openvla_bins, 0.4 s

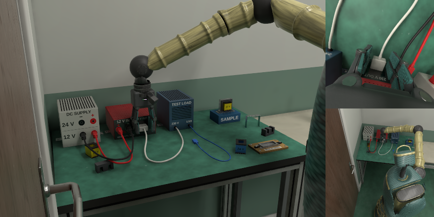R -73 69 1215, 1 94 34, -94 13 -31, 49. Base. Camera 505, -1 -95 -32

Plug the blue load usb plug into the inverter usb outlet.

143 103 109 128 130 128 110 128 128 128
